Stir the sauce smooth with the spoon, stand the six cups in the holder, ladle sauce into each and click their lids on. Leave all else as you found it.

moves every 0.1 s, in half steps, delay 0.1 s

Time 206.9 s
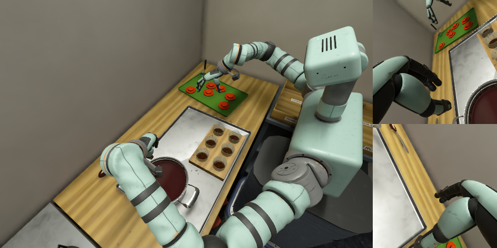C550 R520636417500600500401500512080t513490603i518589604m504590605e594613465 L466630331499598518483517403027t512481605i517442605m504441605e509622258

hold
Rt500501500m500499500
R501500506500502500500t500506501i500494501m500493500
R497506516500504500500t500511501i500489501m500488500
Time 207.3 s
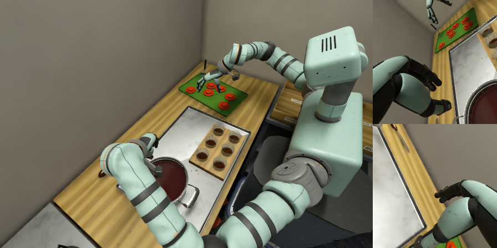C550 R520636418500600500401500512080t513490603i518589604m504589605e595613466 L466630331499598518483517403027t512481605i517442605m504441605e509622258

R492516535500508500500t500513501i500487501m500488500
R489528555500514500500t500504501i500499500m500499500
R484536570500520500500t500513500i500493500m500497500
R480542582500522500500t500503500i500497500m500496500
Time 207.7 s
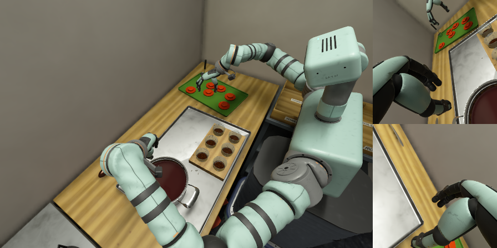C550 R518641427500600500402500521065t513501605i518579606m504579605e598618468 L466630331499598518483517403027t512481605i517442605m504441605e509622258

R478544585500522500500t500501499
R478544584500522502500t500503500i500497500
R480544584502522502500t501514499i500490500m500495500
R480544586502522500500t500503500i500499500m500498500
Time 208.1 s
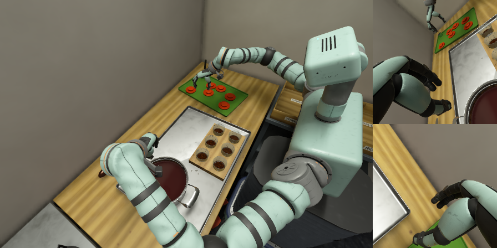C550 R512652446500600499407501537054t513507605i518573606m504574605e601624469 L466630331499598518483517403027t512481605i517442605m504441605e509622258

R478544585502524500500t500495500i500503500m499500500
R478544584502524502500m500502500
R478544584502522502500
R478544584500522500500
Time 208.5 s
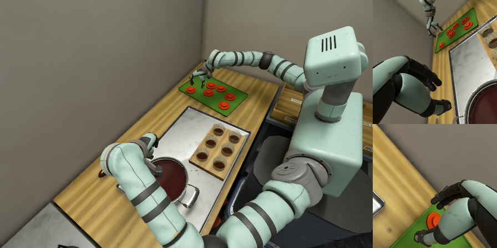C550 R507662465501600500415501553054t513506605i518573606m503573605e599630468 L466630331499598518483517403027t512481605i517442605m504441605e509622258

R478544584500522500500
R478544584502522502500
R481544578502522502500
R485544568502520502500
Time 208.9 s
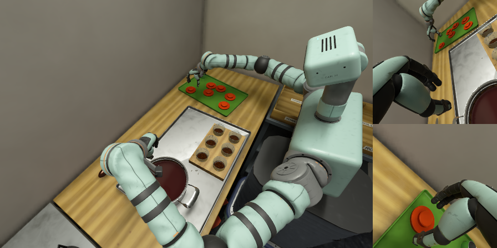C550 R502673483501600499425501566056t513505605i518574606m504574605e594634465 L466630331499598518483517403027t512481605i517442605m504441605e509622258

R488538549502514502500
R494528523
R501516506502502500500
R502504500
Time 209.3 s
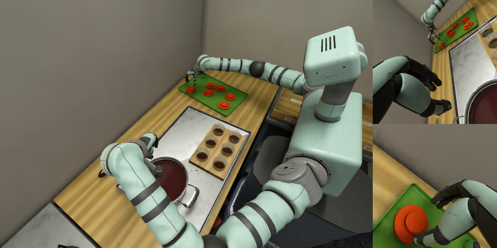C550 R500681492501600499431501572056t513505605i518574606m504574605e590636462 L466630331499598518483517403027t512481605i517442605m504441605e509622258

hold
hold
hold
hold
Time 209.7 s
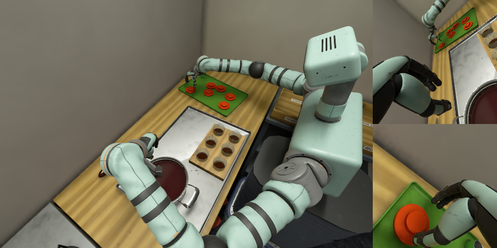C550 R499681492501600500431501572056t513505605i518574606m504574605e589636461 L466630331499598518483517403027t512481605i517442605m504441605e509622258

hold
hold
R502496498
hold
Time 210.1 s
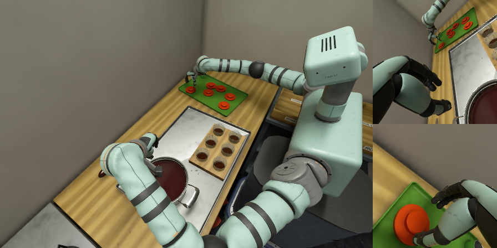C550 R499681492501600500431501572056t513505605i518574606m504574605e589636461 L466630331499598518483517403027t512481605i517442605m504441605e509622258

R504496499
hold
R504498499
R502506498
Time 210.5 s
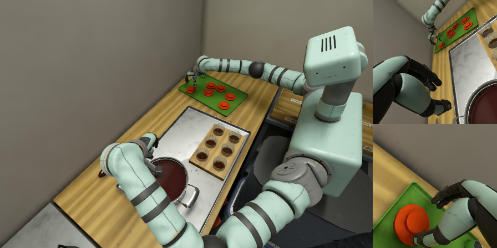C550 R499681492501600500431501572056t513505605i518574606m504574605e590636461 L466630331499598518483517403027t512481605i517442605m504441605e509622258

R502516498
R502526498
R502532498t500502500i500499500m500497500
R504528499t500507500i500493500m500491500
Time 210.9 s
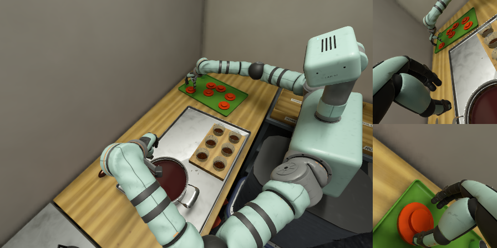C550 R499686492501600499431501572056t513505605i518574606m504574605e589639460 L466630331499598518483517403027t512481605i517442605m504441605e509622258

R504518499t500510500i500490500m500488500
R504508499t500510500i500490500m500490500
Rt500503500i500496500m500495500
Rt500499500i500498500m499500500
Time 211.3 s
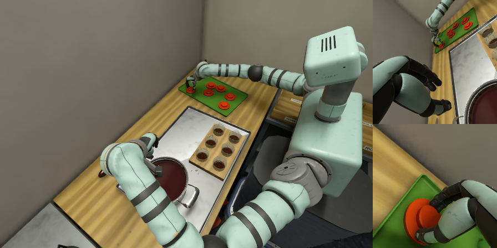C550 R499690492500600500431500572037t513514605i518565606m504563605e589640460 L466630331499598518483517403027t512481605i517442605m504441605e509622258

Rt500507499i500495499m500498499
Rt501515497i499490498m500495499
Rt501520495i499486497m500493498
hold
